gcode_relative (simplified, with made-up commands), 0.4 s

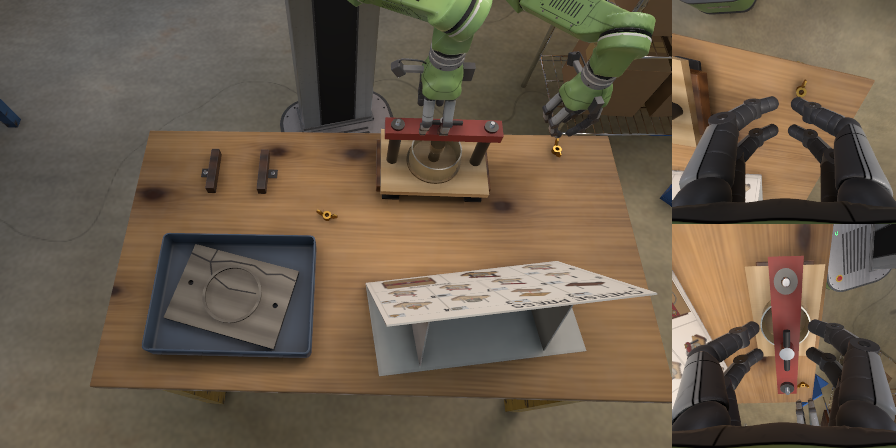R 534 64 1040, 0 1 -100, -96 26 0, 54, tips 18 -35 147, 18 35 147, -18 35 147, -18 -34 146. L 554 378 933, -1 -1 -100, 7 100 -1, 13, tips 18 15 146, 18 -14 145, -18 -14 145, -18 13 145. Base. Camera 1066 -238 1790, -41 8 -91, 22 98 -2

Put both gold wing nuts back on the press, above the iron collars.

T1 G91 G1 X20.6 Y-69.3 Z-0.7 A0.1 B0.1 C-2.9 S57.7
T2 G91 G1 X0.6 Y9.0 Z-18.0 A-0.2 B-0.1 C-3.9 S17.7
T2 M100 (thumb) 0.0 6.1 3.0
T2 M100 (index) 0.0 -9.0 3.7
T2 M100 (middle) 0.0 -9.0 3.7
T2 M100 (ring) 0.0 9.5 3.5
